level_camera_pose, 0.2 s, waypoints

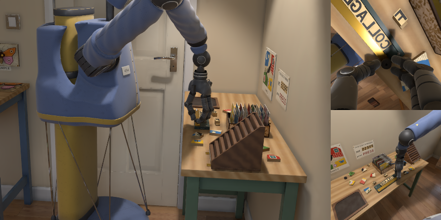R 163 544 1761, -1 100 0, 72 0 -70, 25, tips 0 -24 176, 15 22 178, -15 23 178. Base. Camera 1414, 1 28 96, 100 -3 0
R541636690499600500572500430025t500500500i500500500m500500500 B500500500

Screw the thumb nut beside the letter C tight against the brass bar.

R541637690499600500591500458025m500499500
